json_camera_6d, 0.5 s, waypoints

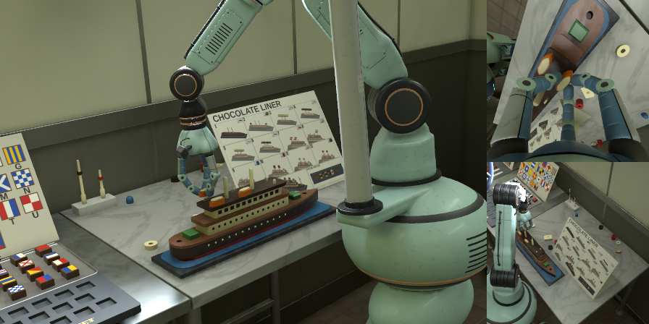R -93 64 1349, 13 96 25, -69 -10 72, 13, tips 0 -19 147, 10 7 145, -9 7 144. Base. Camera 1430, -6 -95 -30
{"arm": {"position": [-0.093, 0.064, 1.349], "rotation": [-0.712, 0.268, -0.650, -0.691, -0.097, 0.717], "gripper": 0.013, "thumb": [0.000, -0.019, 0.147], "index": [0.010, 0.007, 0.145], "middle": [-0.009, 0.007, 0.144]}, "base": [0.000, 0.000, 0.000]}

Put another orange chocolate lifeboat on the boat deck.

{"arm": {"position": [-0.093, 0.071, 1.351], "rotation": [-0.693, 0.278, -0.665, -0.707, -0.087, 0.701], "gripper": 0.000, "thumb": [0.000, -0.003, 0.140], "index": [0.010, -0.003, 0.141], "middle": [-0.010, -0.002, 0.142]}, "base": [0.000, 0.000, 0.000]}
